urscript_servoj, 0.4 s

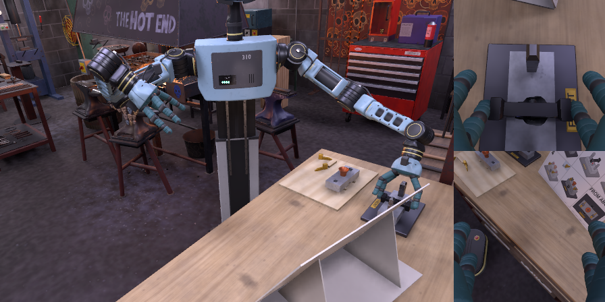R joints 71 47 -39 77 -72 96 -150, 549 -209 388, 7 73 -68, 100 -2 9, 112, tips 19 -66 131, 19 66 131, -19 66 131, -19 -66 131. L joints 31 48 -14 54 81 -71 20, 565 459 70, 41 -40 -82, -71 -71 0, 103, tips 19 60 131, 19 -60 131, -19 -48 134, -19 52 133. Torso joints 821. Base. Camera 1398 -96 705, -89 3 -45, 6 100 -5
servoj([1.2310, 0.8194, -0.6803, 1.3408, -1.2483, 1.6719, -2.6095]) # right
rq_move(0) # right
set_thumb([0.019, -0.066, 0.131]) # right
set_index([0.019, 0.066, 0.131]) # right
set_middle([-0.019, 0.066, 0.131]) # right
set_ring([-0.019, -0.066, 0.131]) # right
servoj([0.5399, 0.8363, -0.2503, 0.9339, 1.4129, -1.2428, 0.3556]) # left
rq_move(19) # left
set_thumb([0.019, 0.060, 0.131]) # left
set_index([0.019, -0.060, 0.131]) # left
set_middle([-0.019, -0.048, 0.134]) # left
set_ring([-0.019, 0.052, 0.133]) # left
set_torso([0.821])
set_base([0.000, 0.000, 0.0000])

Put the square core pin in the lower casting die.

servoj([1.2307, 0.8196, -0.6802, 1.3402, -1.2482, 1.6719, -2.6103]) # right
servoj([0.4843, 0.8148, -0.1592, 0.8753, 1.5261, -1.2197, 0.2131]) # left
set_middle([-0.019, -0.038, 0.135]) # left
set_ring([-0.019, 0.041, 0.135]) # left
set_base([0.000, 0.000, -0.0002])
